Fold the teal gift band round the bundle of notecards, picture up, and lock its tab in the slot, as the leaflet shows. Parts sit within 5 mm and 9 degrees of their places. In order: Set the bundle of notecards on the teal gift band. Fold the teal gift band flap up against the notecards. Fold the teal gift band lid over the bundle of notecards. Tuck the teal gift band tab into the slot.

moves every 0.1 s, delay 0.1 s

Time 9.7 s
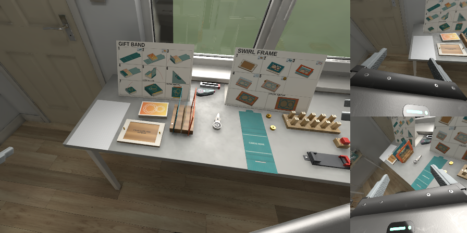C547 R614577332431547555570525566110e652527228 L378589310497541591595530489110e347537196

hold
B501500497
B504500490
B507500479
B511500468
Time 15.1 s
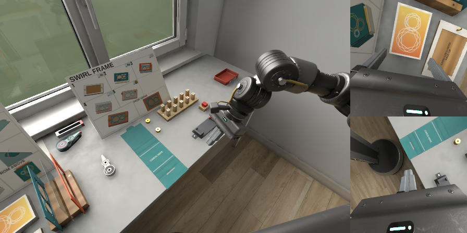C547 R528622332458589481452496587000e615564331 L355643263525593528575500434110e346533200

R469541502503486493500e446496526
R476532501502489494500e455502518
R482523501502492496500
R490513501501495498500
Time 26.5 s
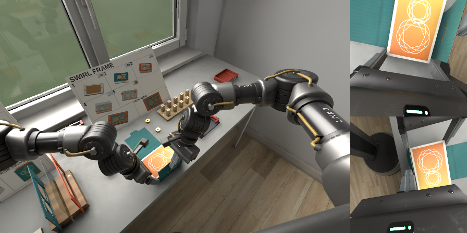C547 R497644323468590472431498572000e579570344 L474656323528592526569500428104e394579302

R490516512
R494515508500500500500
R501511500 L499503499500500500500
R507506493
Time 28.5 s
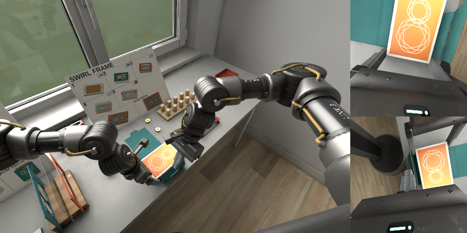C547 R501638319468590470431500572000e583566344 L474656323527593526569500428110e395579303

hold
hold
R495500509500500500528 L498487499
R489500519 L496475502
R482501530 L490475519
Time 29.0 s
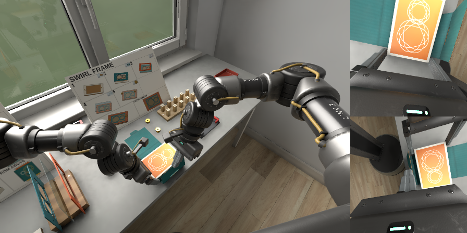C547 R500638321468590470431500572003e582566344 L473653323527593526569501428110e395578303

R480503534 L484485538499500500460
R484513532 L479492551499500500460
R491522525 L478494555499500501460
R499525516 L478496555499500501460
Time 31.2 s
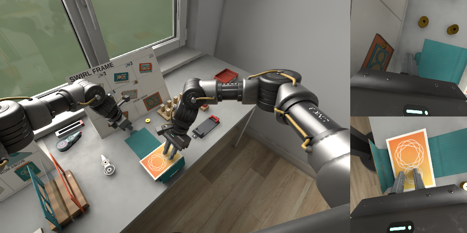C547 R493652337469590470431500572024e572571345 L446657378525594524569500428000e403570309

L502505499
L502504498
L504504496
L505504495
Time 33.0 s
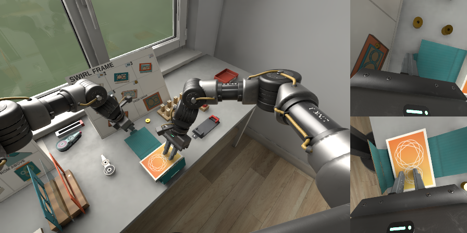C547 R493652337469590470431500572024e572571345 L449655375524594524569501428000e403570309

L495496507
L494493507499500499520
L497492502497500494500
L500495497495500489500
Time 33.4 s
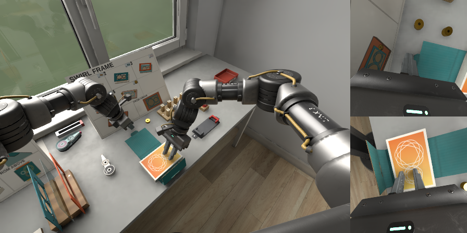C547 R493652337469590470431500572024e571571345 L448653377525594524569500428000e403569309

L502500494492499486500
L504505494489500487500
L505509495489500490500
L506510496492500492500
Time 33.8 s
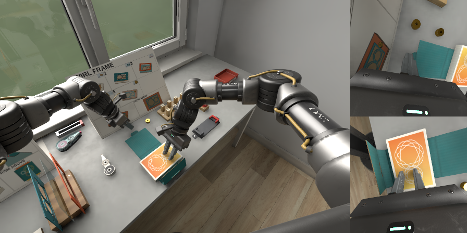C547 R493652337469590470431500572024e572571345 L449653375540590514568481429000e404570309

L506507494495500496500
L505503494498500498496
L504501496
L501502498
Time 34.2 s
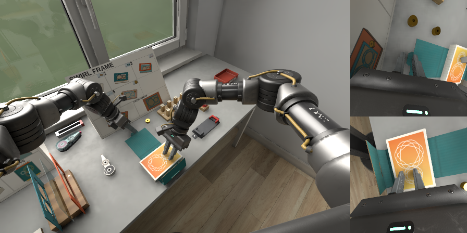C547 R493652337469590470431500572024e572571345 L451655373547588507566471431020e408572310

hold
L500501500
hold
L500500500500500500484
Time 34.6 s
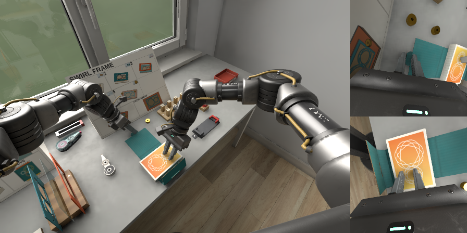C547 R493652337469590470431500572024e572571345 L451656373547588507566471431016e407573310

hold
hold
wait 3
L499497501502500503500
L498493502505500506500
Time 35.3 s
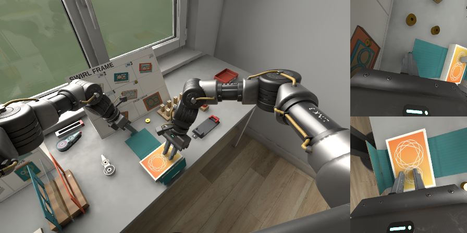C547 R493652337469590470431500572024e571571345 L451656372547588507566471431000e407573310

L495491504507500509500
L493493505508501510500
L488498508508501511500
L485502509508500510500
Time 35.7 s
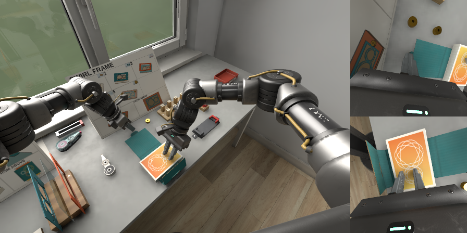C547 R493652337469590470431500572024e572571345 L450653374537592515568484429000e403570309

L485504509506500509500
L488504507505500507500
L494502504
hold
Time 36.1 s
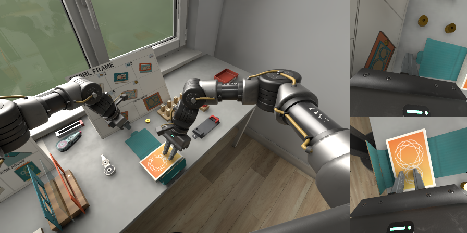C547 R493652337469590470431500572024e572571345 L444654377526594523569499428000e401569309

hold
hold
R500504501 L507504499
R500506501 L513508497
R500507501 L514510497
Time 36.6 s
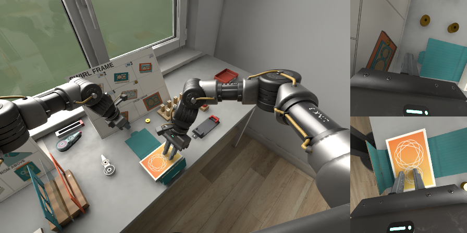C547 R493652337469590470431500572024e572571345 L444654377525594524569500428000e401569309

R500508500 L508509498
R500509500 L504506499
L503503498
L503501497
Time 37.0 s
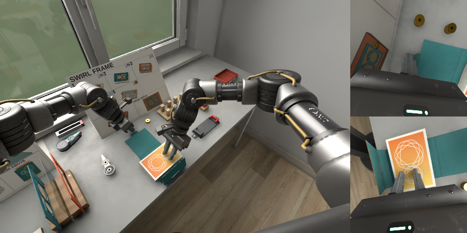C547 R493652337469590470431500572024e571571345 L448657376525594524569500428000e403572309

L503501497
hold
L502502499499500500500
hold
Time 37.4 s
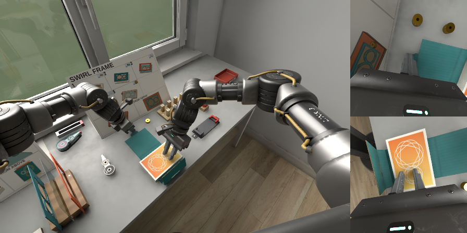C547 R493652337469590470431500572024e571571345 L449657375524594524569501428000e403572309

hold
L502500499
L502498499
L502497498
L502496498
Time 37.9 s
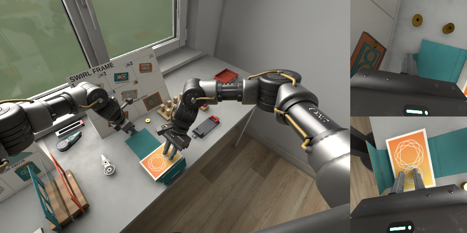C547 R493652337469590470431500572024e572571345 L449657375524594524569501428000e403571309

L503496497
R500510501500501500500 L505496496
L506498494
L507499494
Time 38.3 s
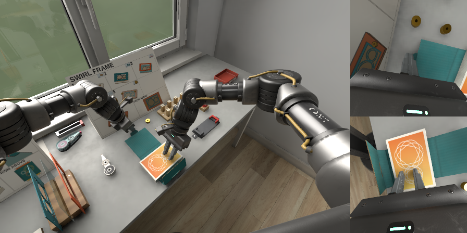C547 R493652337468590469431500572024e572571345 L450655374524594524569501428000e402570309

L501500500
L496501505
L493498508
L493495508
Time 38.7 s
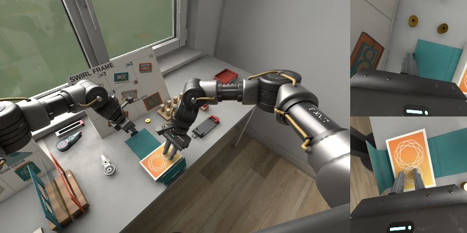C546 R493652337468590469431500572024e572572345 L450654374524594524569500428000e402570309

L496496506
hold
hold
hold
hold
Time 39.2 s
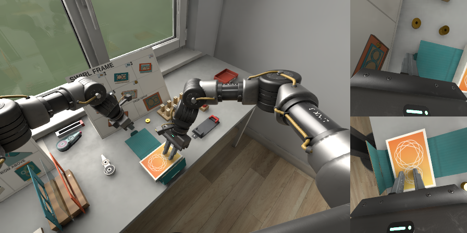C546 R493652337468590469431500572024e572572345 L449653376524594524569500428000e402569309

hold
L499502503
L499503503
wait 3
L500500500499500497520
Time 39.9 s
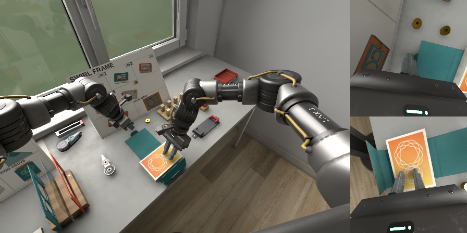C546 R493652337468590469431500572024e572572345 L448653376524594524569500428000e402569310

L501499498498500494500
L501498498497499492500
L500499498496499491500
L502502498493500490500
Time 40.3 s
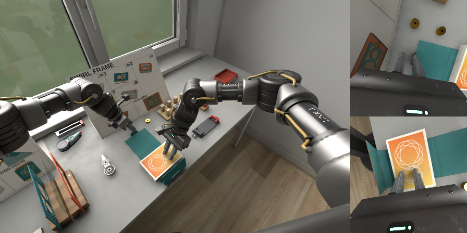C546 R493652337468590469431500572024e572572345 L449652375532592521569493428020e400570309

L504507496490500489500
L505511496489500490500
L504512496491500492500
L505508496
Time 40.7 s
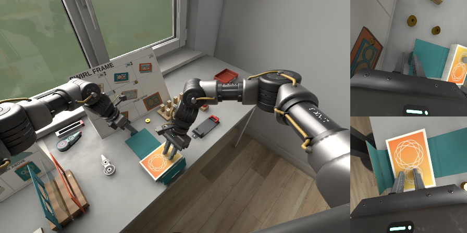C546 R493652337468590469431500572024e572572345 L450655373544589510567475431020e403572309

L505503496498500499496
L504501497
L502503499
hold
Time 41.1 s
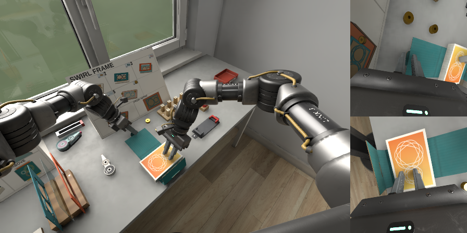C546 R493652337468590469431500572024e572572345 L452656371546588508567471431016e405573310

hold
hold
L500501502500500499484
hold
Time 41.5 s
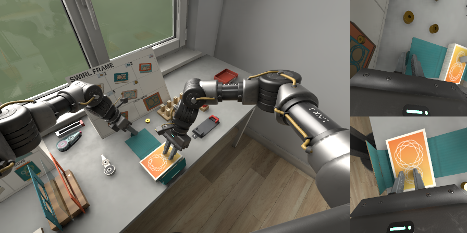C546 R493652337468590469431500572024e572572345 L452656371546588508567471431016e405574310

hold
hold
L499502501
hold
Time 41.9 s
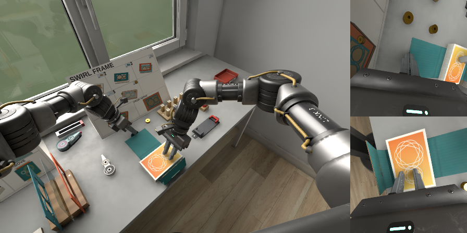C546 R493652337468590469431500572024e572572346 L452656371547588508567471431000e405574310

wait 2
L499498501500501501500
L499493501501501502500
L500487500502500503500
L501483499503500503500
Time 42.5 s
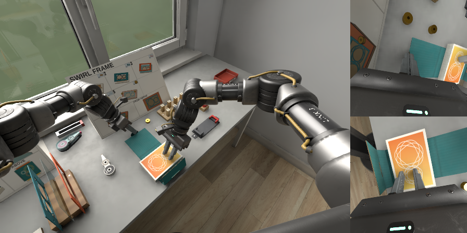C546 R493652337468590469431500572024e572572345 L453655371546588509567472431000e404573309

L502480498503501503500
L503478497503501503500
L505477495503500504500
L507476493504500504500
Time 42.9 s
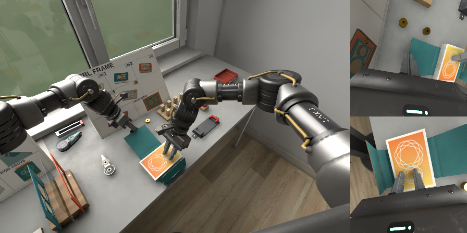C546 R493652337468590469431500572024e572572345 L453647370542590513568478430000e398569308

L509476491504501504500
L511477489504501504500
L513478486504501504500
L515479485504501504500
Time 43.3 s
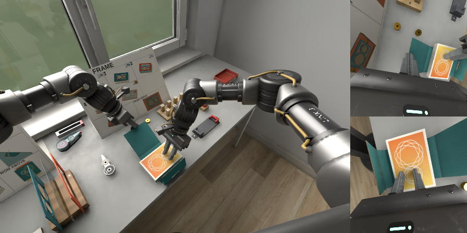C546 R493652337468590469431500572024e572572345 L457637366537591519569487429000e394564307

L517481483504501504500
L518483481504500504500
L519486480504501505500
R500508500 L520488480504501505500
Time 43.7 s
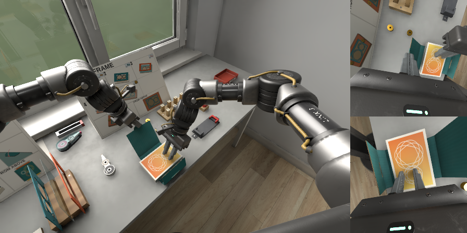C546 R492652337468590469431500572024e571572345 L464628359531592525570496429000e394559307

R502502498 L520491479504501505500
R504495498500500500500 L519494480504501504500
R507487505498500501500 L517497482504501504500e515486507
R508480516497500504500 L515498485503501503500e513482507
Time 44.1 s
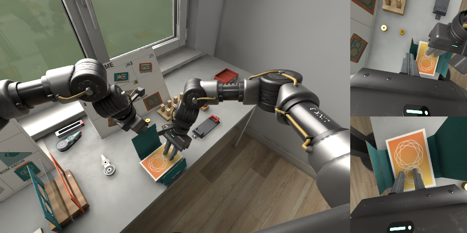C547 R494651336468590469431500572024e573571345 L472624351525592531570505428000e398556309

R503479530497500507500 L509499491e509485505
R496480540498499508512 L504500496
R488482544499499509500
R483485540500500508500
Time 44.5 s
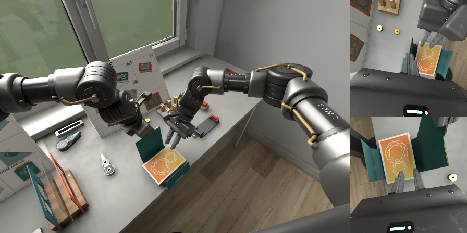C547 R494643347461586466431498572026e575566346 L475623347522592533569509428000e401550311

R480490526500500506500
R478494509500500504500
R480498495
R483500489
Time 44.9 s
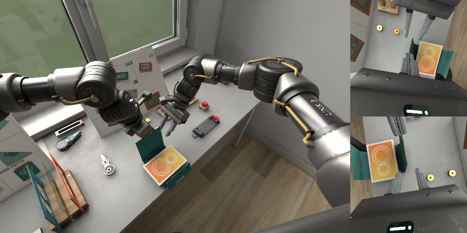C547 R487638357454582465431492572036e567564346 L476623347523592533569509428000e402550310

R489500491
hold
hold
R500500500500500500464
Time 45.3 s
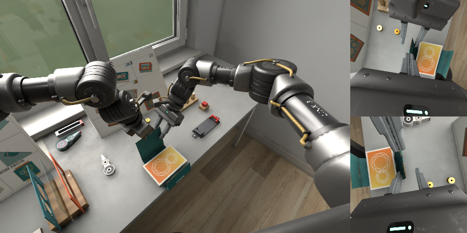C547 R482638354454582465431492572036e565565346 L476623347523592533569509428000e402550310

hold
hold
hold
hold
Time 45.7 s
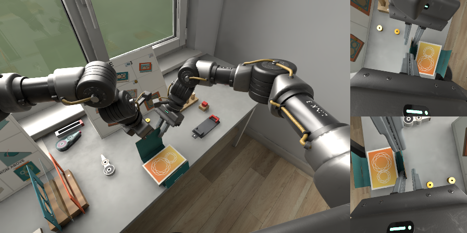C547 R482638354454582465431492572010e565565346 L476623347523592533569509428000e402550310

hold
hold
hold
L500501499500500500530
hold
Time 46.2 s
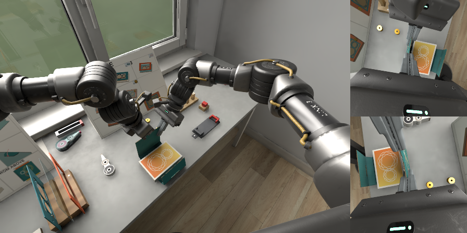C547 R482638354454582465431492572000e565565346 L476623347523592533569509428000e402550310

hold
L500500500
hold
hold
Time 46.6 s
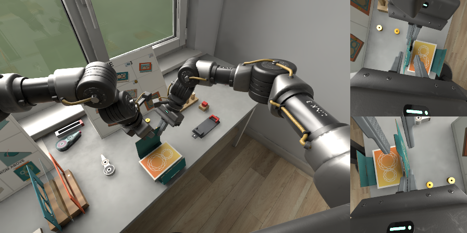C547 R482638354454582465431492572000e565565346 L476623347523592533569509428030e402550310

L502499498
L506499494501500499500
L509499491
L510501489
L509502490
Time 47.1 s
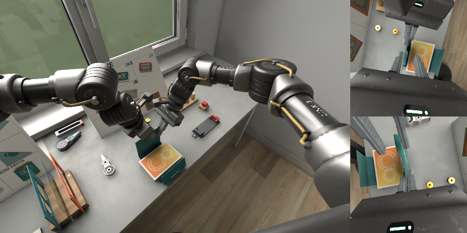C547 R482638354454582465431492572000e565565346 L478623345524591534569509428030e403550311

L508504491
L506506493
R500500500 L503510496
L500512500
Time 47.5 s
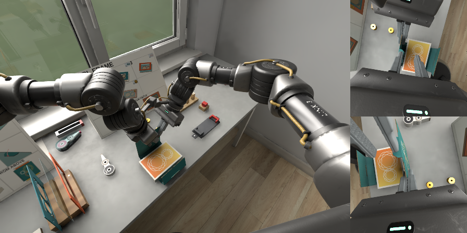C547 R482638354454582465431491572000e565565346 L481624341523591534569509428031e405551312

L498513503
L496511504
L495507504
L499500501
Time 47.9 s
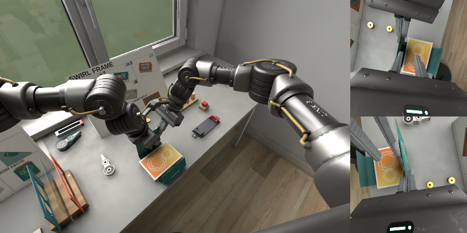C547 R482638354454582465431492572000e565565346 L480629342524591534569509428030e405555311

L505493495
L507486493
L504480496
L493482506500500499540
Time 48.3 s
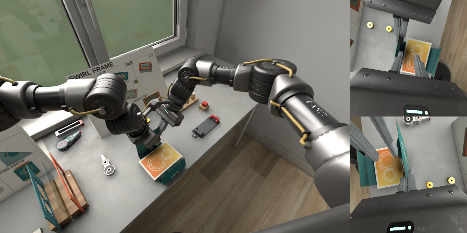C547 R482638354454582465431492572000e565565346 L481627341524591534569509428030e406553312

L480489520499500497540
L469497530498500496540
L465499535497500495540
L468500533498500495540
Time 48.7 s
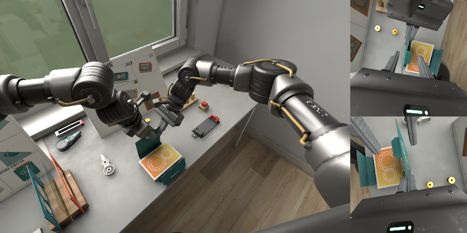C547 R482638354454582465431492572000e565565346 L475622347526591533569506428056e399551309

L474503526499500496500
L484509516
L494515506500500499500
L500515500
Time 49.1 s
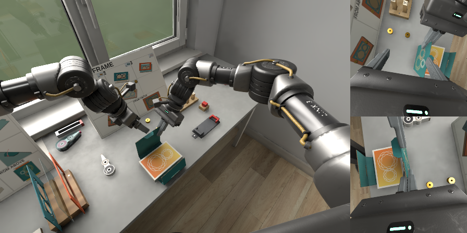C547 R482638354454582465431492572000e565565346 L464624358531590531569500428096e391554305

L501509498
hold
hold
hold
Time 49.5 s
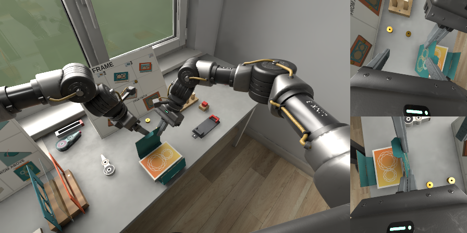C547 R482638354454582465431492572000e565565346 L464628358531590531569500428096e391557305

hold
hold
L501498499
hold
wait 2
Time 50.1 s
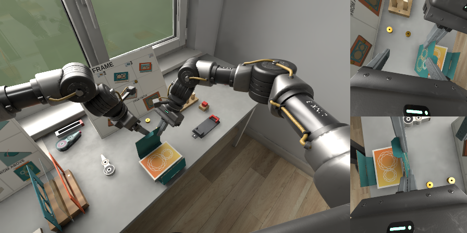C547 R482638354454582465431492572000e565565346 L464627357531590531569500428096e391557305

R500500500500500500530
hold
hold
hold
hold
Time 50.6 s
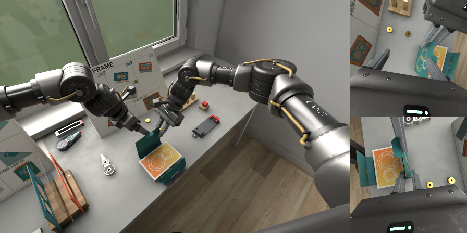C547 R482638354454582465431492572025e565565346 L464627357531590531569500428096e391557305

hold
R503499502
R512499509500500499500
R523499512500500498500
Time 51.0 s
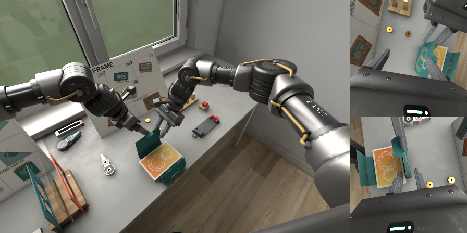C547 R483638355454582465431492572030e565565346 L464627357531590531569500428096e391557305

R532500499501500496500
R538502482501500495540
R540503467502500495540
R540504461502500495540 L502500498499500499500
